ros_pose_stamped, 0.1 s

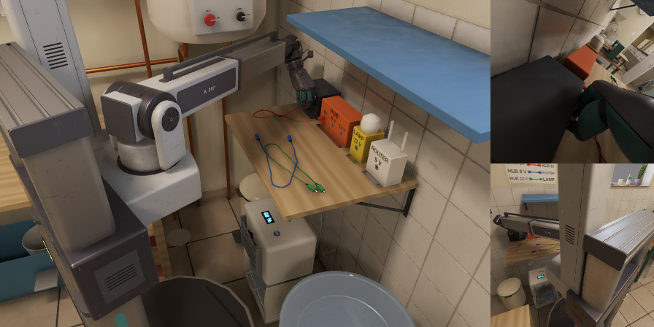R 775 127 51, 10 -4 -99, -31 -95 1, 7, tips 12 39 121, 20 60 122, 4 61 123, -12 54 119, -28 56 107. Base. Camera -252 -761 722, 51 64 -58, 77 -63 -2
pose: {position: {x: 0.7749, y: 0.1271, z: 0.0508}, orientation: {x: 0.986, y: -0.156, z: 0.052, w: 0.012}}
gripper: {position: 0.0066}
thumb: {thumb_x: 0.0123, thumb_y: 0.0388, thumb_z: 0.1212}
index: {index_x: 0.0205, index_y: 0.0602, index_z: 0.1223}
middle: {middle_x: 0.0041, middle_y: 0.0606, middle_z: 0.1234}
ring: {ring_x: -0.0124, ring_y: 0.0537, ring_z: 0.1191}
little: {little_x: -0.0276, little_y: 0.0561, little_z: 0.1074}
base: {forward: 0.0000, left: 0.0000, turn_left: 0.000}

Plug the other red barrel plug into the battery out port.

pose: {position: {x: 0.7756, y: 0.1260, z: 0.0498}, orientation: {x: 0.986, y: -0.156, z: 0.052, w: 0.012}}
gripper: {position: 0.0000}
thumb: {thumb_x: 0.0163, thumb_y: 0.0428, thumb_z: 0.1182}
index: {index_x: 0.0205, index_y: 0.0572, index_z: 0.1213}
middle: {middle_x: 0.0041, middle_y: 0.0606, middle_z: 0.1214}
ring: {ring_x: -0.0124, ring_y: 0.0587, ring_z: 0.1191}
little: {little_x: -0.0266, little_y: 0.0611, little_z: 0.1074}
base: {forward: -0.0002, left: 0.0001, turn_left: 0.000}
